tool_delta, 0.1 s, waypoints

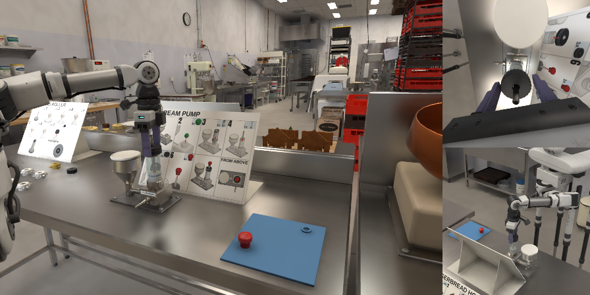R -214 226 814, 0 100 0, 15 0 99, 66. Camera 405, -1 27 96, 100 3 0

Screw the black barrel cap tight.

R500500500500500501494
